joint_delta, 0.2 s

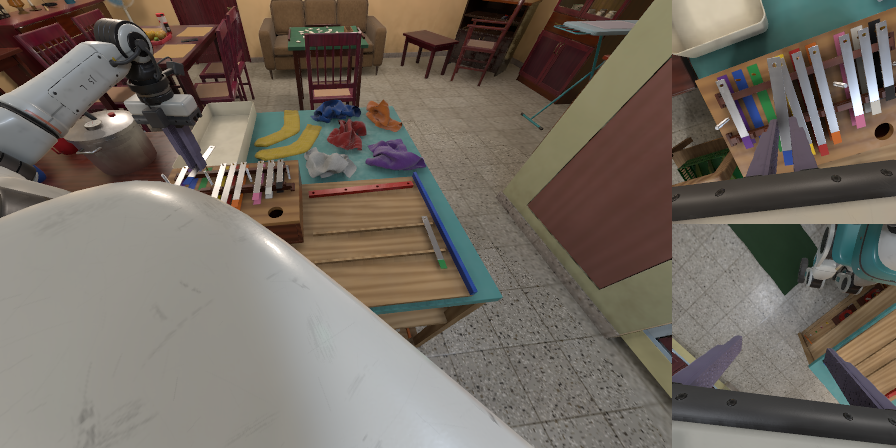R joints 6 135 27 104 -36 102 -150, 303 -319 496, 0 0 -100, 0 100 0, 128. L joints 121 109 -104 88 -100 104 17, 249 665 216, 0 0 -100, 62 -78 0, 17. Torso joints 384. Base. Head 42 52. Camera 126 50 586, 46 41 -78, 67 -74 0

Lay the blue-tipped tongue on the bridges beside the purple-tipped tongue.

R500500500500500500500500 L471538501464487459504483 B500500500 E499500
